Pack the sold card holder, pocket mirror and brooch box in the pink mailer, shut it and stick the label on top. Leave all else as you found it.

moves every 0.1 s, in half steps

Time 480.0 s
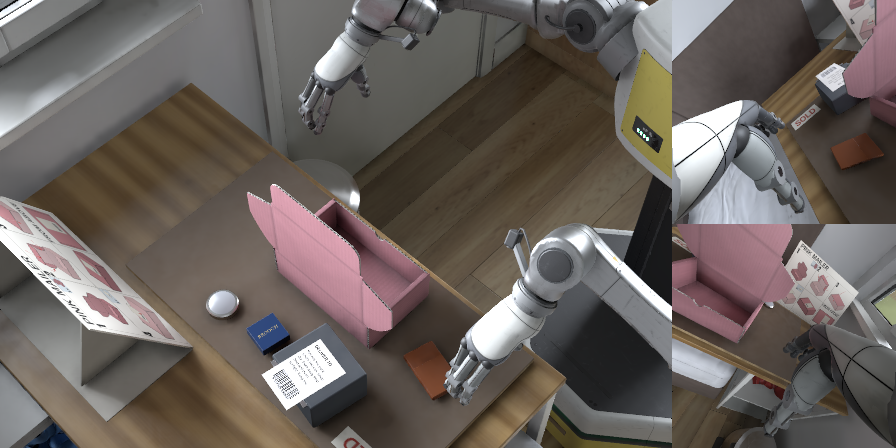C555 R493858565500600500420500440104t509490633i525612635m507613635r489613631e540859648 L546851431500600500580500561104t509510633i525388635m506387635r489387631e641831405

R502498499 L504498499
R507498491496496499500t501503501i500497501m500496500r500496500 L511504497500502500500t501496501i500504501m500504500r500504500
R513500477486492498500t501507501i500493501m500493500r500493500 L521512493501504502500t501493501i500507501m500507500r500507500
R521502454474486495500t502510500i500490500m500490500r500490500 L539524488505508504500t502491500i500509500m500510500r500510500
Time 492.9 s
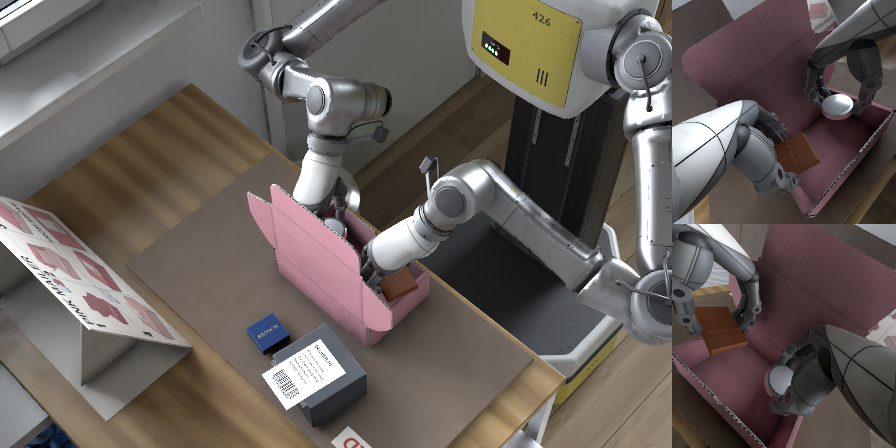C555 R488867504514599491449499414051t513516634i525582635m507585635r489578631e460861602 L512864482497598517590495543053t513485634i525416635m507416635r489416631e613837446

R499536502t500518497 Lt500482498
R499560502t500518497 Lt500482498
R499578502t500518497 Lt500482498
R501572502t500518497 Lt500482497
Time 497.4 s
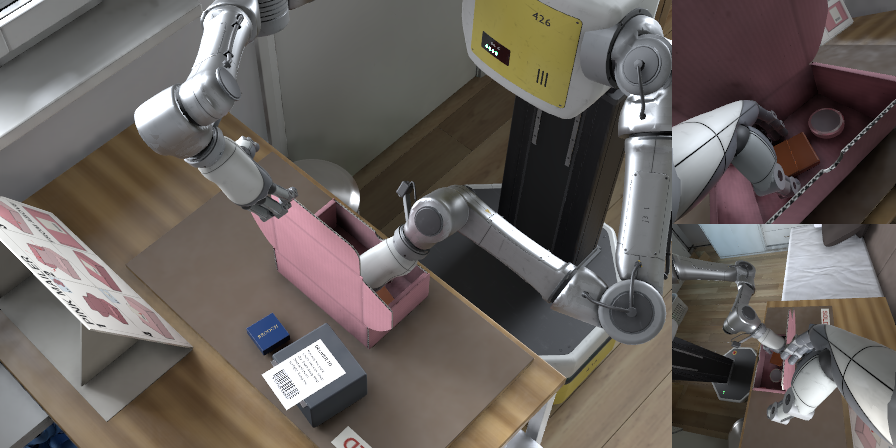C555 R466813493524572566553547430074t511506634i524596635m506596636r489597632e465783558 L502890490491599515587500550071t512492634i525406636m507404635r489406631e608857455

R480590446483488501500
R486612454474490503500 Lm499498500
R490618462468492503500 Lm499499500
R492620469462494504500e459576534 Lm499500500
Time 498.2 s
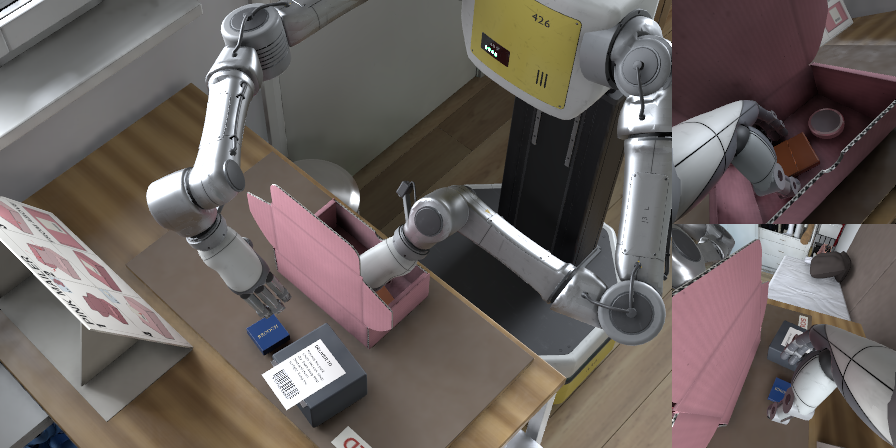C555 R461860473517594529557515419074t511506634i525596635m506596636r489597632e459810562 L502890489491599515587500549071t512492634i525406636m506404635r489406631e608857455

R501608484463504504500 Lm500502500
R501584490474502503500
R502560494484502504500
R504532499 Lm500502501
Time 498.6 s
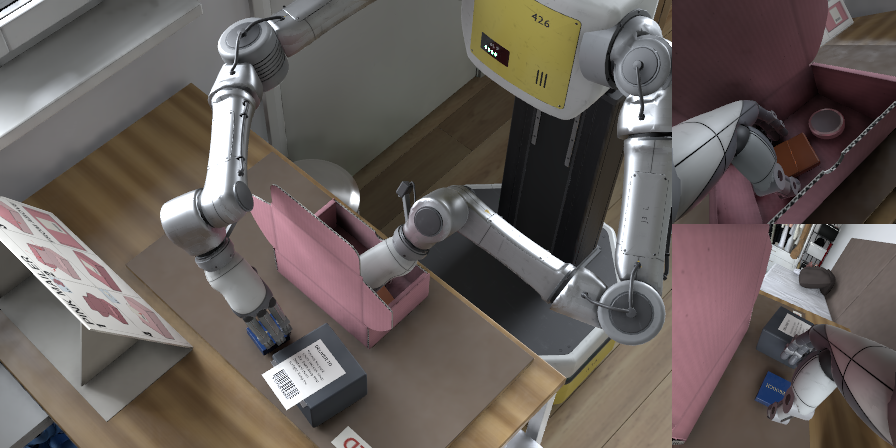C555 R460879469514598511556501417074t511506634i525596635m506596636r489597632e457824568 L502890489491599515587500549071t512492634i525406636m507405635r489406631e608857455

Lm499503501
R501500502498500499500
R501500502
L502500501m500504500
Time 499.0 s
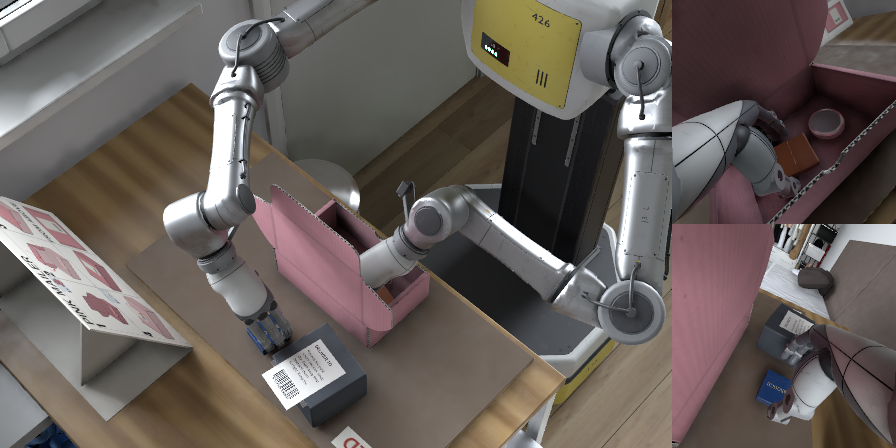C555 R461880469514599509555500417074t511506634i525596635m506596636r489597632e457825569 L502890489491599514587501549071t512492634i525406636m506405636r489406631e608857455

R501510502 L502488501
R504524501500502500500t500501500i500499500m500499500r500499500e509508492 L501470502t500499500i500501500m500503499r500501500
R504536501500504500500m500500499r500497500e510514493 L499436502t501495500i500504500m500502499r500505500
R504540501500506500500t500506500i500496500m500498499e512520495 L502410501t501492500i500508500m500505500r500508500
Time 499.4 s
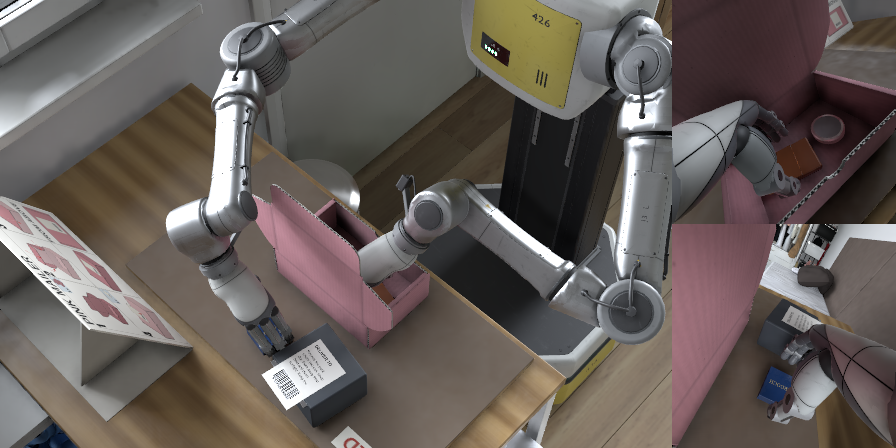C555 R461884469515598509555500416073t511506634i524596635m506596636r489596632e458827569 L502886489492599515587500550068t512492634i525407636m506408635r489406631e606853454

R503540503t500502500i500497500m500498500r500499500 L515398485506498502500t502490500i500510500m500508500r500510500
R504536501t500504500i500497500r500499500 L530404469514496502500t502489500i500511500m500510500r500511500
R504516499t500499500i501500500m500498501 L527432472514496502500t502490500i500511500m500510500r500511500
L513470489t501491500i500511500m500511500r500511500
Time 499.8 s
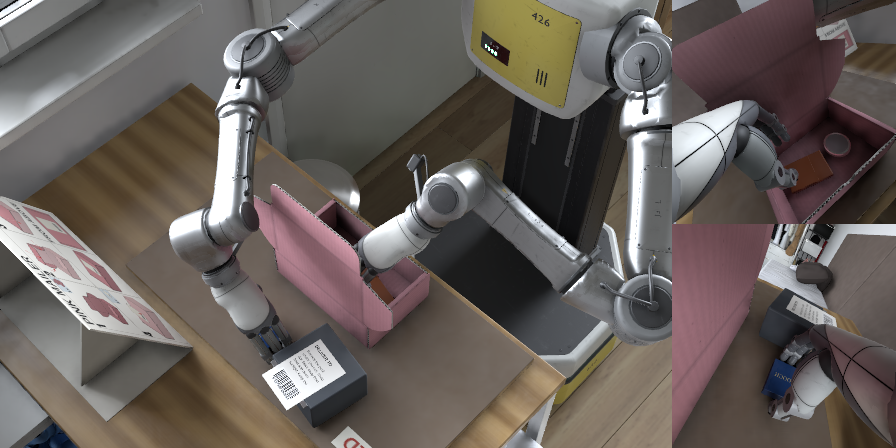C555 R461891469515598508553499415066t512510634i525592635m507593635r489594632e459830569 L506864485490597522586498551042t514478634i525421636m506420635r489421631e609843448

R503506503t500499500 Lt501491500i500506500m500511500r500505500
Lt501493500i500506500m500505500r500505500
Lt500498500m500504500
Ri499500500 Lt500502500i500501500m500501500
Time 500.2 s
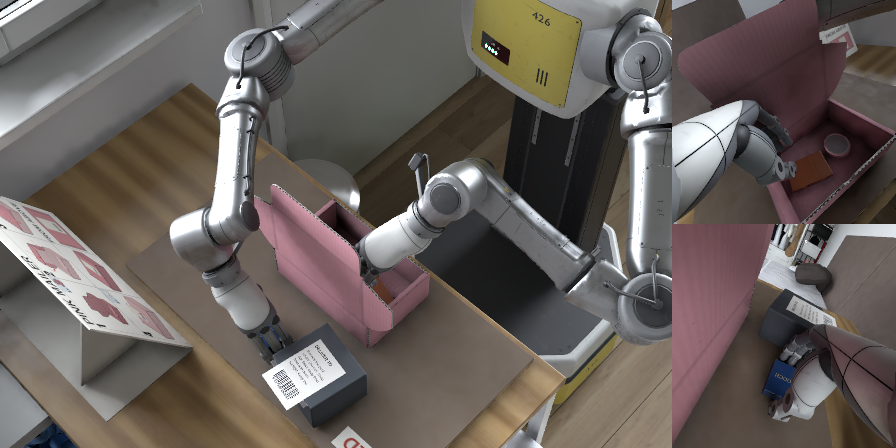C555 R461891469516598508553498415067t512509634i525593635m507593635r489594632e459831569 L507864485490597522586497552024t515470634i525430636m506429635r489429631e609842448

R503504503t500502500i499497500m500497500r500497500 L515494485505498504500t500501500i500501500
R503500503t501506500i500493500m500494500r500494500 L545480451521494508500e589484488
R503496503t501509500i500490500m500490500r500491500 L572470416534490514500t500493499i499505499m500502499
Rt502510500i500489500m500488500r500490500 L578466400535482522500t501487497i499508498m500504499
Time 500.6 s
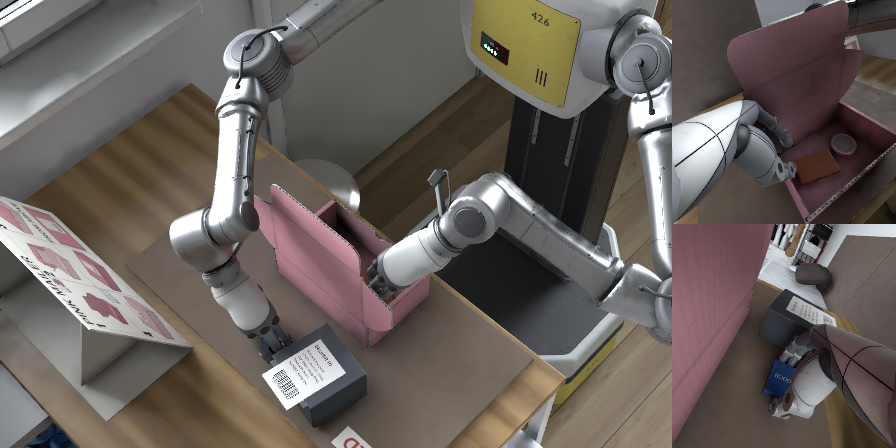C555 R461891469515598508553499415057t513514634i525586635m507588635r489588632e459830569 L514860475483592534584495555023t515470634i525431635m506430635r489429631e626839446

Rt501503500i500495500m500495500r500495500 L568466399529470531500t500499500i500499500m501500500
Rt500501500i500499500m499500500r500499500 L547466407519458537500m500499501
Rt500509499i500498500m500500499r500499500 L524466417512450537500t499506502m500498501
Rt501516498i499494499m500497499 L504464426515448535500
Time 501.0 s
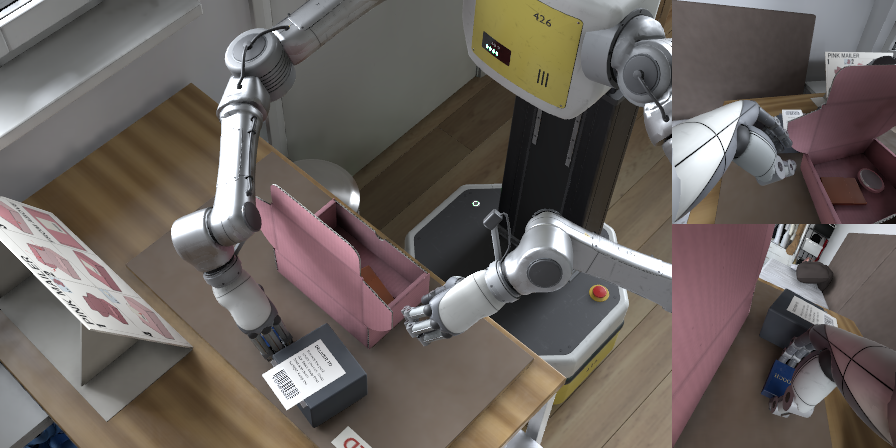C555 R461891469515598509553500415052t513515634i525583636m506584635r489584632e459830569 L524852455451578539565504576021t516468634i525431635m506431636r489429631e651843452

R499492504t501518497i499491499m500495499r500498499 L488468447518454532500
R498476506t501517497r500497499 L476482483512470522500
R495452511501502498500t501518497i500489498m500493499 L473496509507486512500
R490424520501504496500t501517497 L484500514
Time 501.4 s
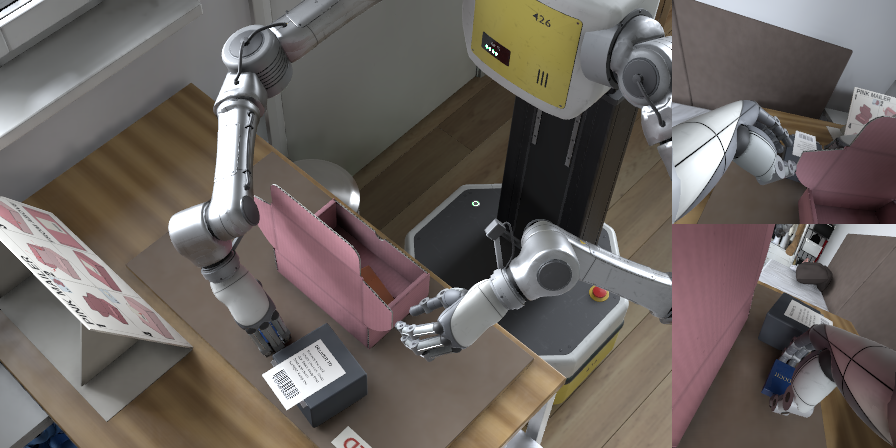C555 R461886470515598509552500415050t513517634i525583636m507584635r489584631e457828570 L519848448431564533546504589022t515469634i525430635m506431636r489429631e647855458

R485404529502506494500t501517497e473454528
R480392540502508492500t501518497e468446531
R474388549505508491500t501518497
R470390554505510489500t501518497m499495499
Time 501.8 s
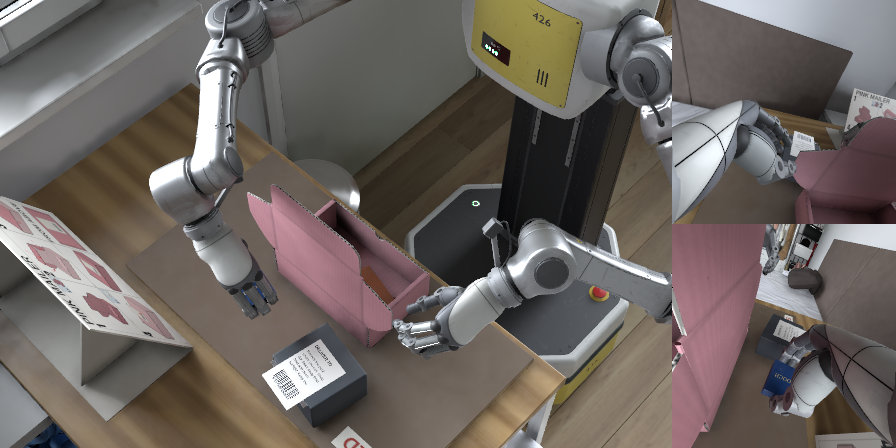C555 R457864478520597510548499412049t513517634i525582635m507583635r489584631e450817579 L519848449430564532546505589022t515469634i525430635m506431636r489429631e647856458

R469392558505512489500t501518497
R470394562505512489500t501518497
R473396565507510490500t501518497e482448549
R480398571509510492500t501518497e483442551 Le494500498
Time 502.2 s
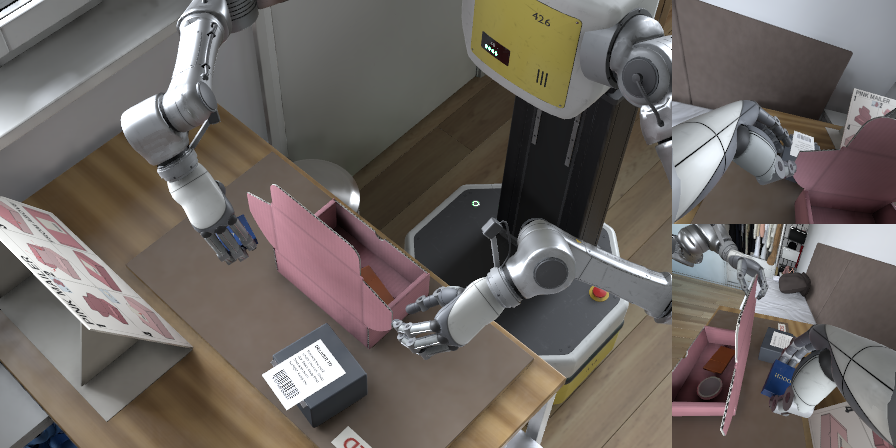C555 R450842490528595511540499408049t513517634i525582635m506583635r489584631e445807591 L518848449430564532546505589022t515469634i525430635m506431636r489429631e647856458

R495402577511512499500t501518497
R515414585514514508500t501518497i499490499
R541436591520516518500t501518497
R571468587522516531500t501518497
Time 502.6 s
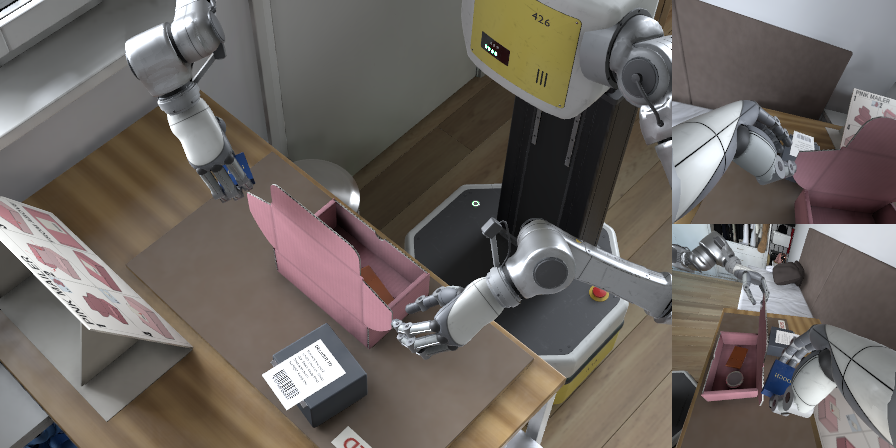C555 R453824508523596518529511405049t513517634i525582636m506583635r489584631e442794607 L518848449430564532546505589022t515469634i525430635m506431636r489429631e647856458

R591504574523522538500t501518497
R599538547519532537500t501518497
R595564519510542530500t501518497 L500498500
R580584489497548518500t501518497
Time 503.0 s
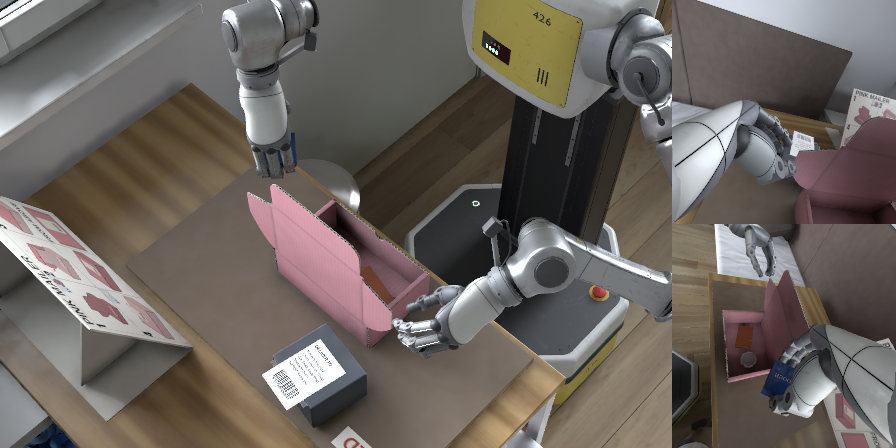C555 R472831519503596528501528404049t513517634i525582636m506583635r489584631e442788613 L519848449430564532546505589022t515469634i525430635m506431636r489429631e646856458

R563592468483552508500t501518497i499490498
R551598458473552499500t501518497
R543598458469546493500t501518497
R536596462466540488500t501518497m500495499
